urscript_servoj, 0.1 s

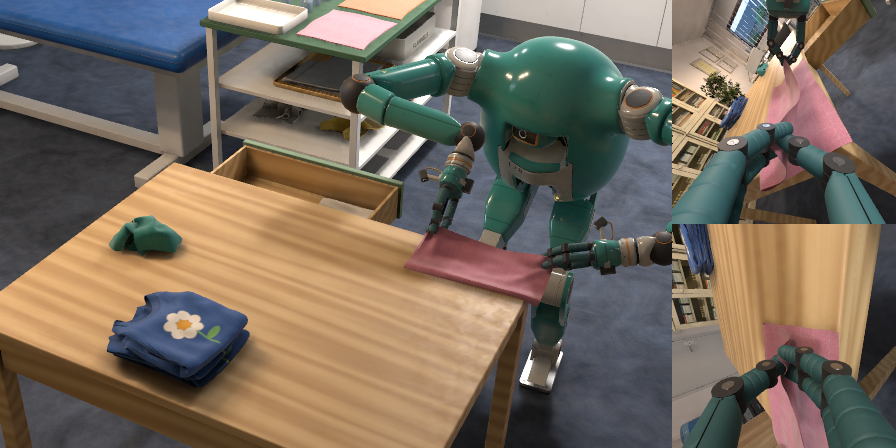R joints 117 61 -78 124 -142 86 94, 608 -93 825, 80 0 -61, -61 0 -80, 0, tips 0 -4 146, 12 2 147, -12 5 148. L joints 99 86 -81 95 5 37 110, 610 167 825, 32 -92 -25, -60 1 -80, 0, tips 0 1 144, 12 1 145, -12 -5 148. Torso joints 274. Base. Camera 2286 463 1978, -76 -36 -55, -44 90 2
servoj([2.0399, 1.0577, -1.3561, 2.1630, -2.4786, 1.5074, 1.6409]) # right
rq_move(255) # right
set_thumb([0.000, -0.004, 0.146]) # right
set_index([0.012, 0.002, 0.147]) # right
set_middle([-0.012, 0.005, 0.148]) # right
servoj([1.7327, 1.5097, -1.4053, 1.6610, 0.0871, 0.6504, 1.9282]) # left
rq_move(255) # left
set_thumb([0.000, 0.001, 0.144]) # left
set_index([0.012, 0.001, 0.145]) # left
set_middle([-0.012, -0.005, 0.148]) # left
set_torso([0.274])
set_base([0.000, 0.000, 0.0000])

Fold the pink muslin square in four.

servoj([2.0376, 1.0570, -1.3565, 2.1706, -2.4816, 1.5133, 1.6456]) # right
rq_move(254) # right
set_thumb([0.000, 0.013, 0.137]) # right
set_index([0.012, -0.009, 0.141]) # right
set_middle([-0.012, -0.011, 0.141]) # right
servoj([1.7277, 1.5126, -1.4034, 1.6651, 0.0895, 0.6497, 1.9230]) # left
set_thumb([0.000, -0.013, 0.136]) # left
set_index([0.012, 0.011, 0.140]) # left
set_middle([-0.012, 0.011, 0.139]) # left
